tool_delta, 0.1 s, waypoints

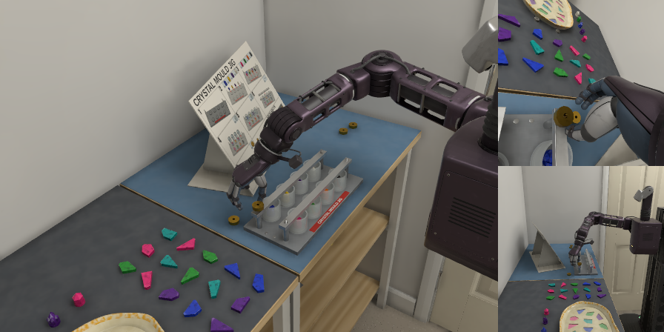R -38 678 838, 0 100 0, -96 0 -29, 36, tips 13 15 105, 20 64 105, 5 64 105, -9 34 56, -18 33 50. Base. Camera 759, -3 57 82, 100 6 0

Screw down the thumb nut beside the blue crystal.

R537479499500500501501t501501500i501501500m500500500r500500500l500500499 B500500500
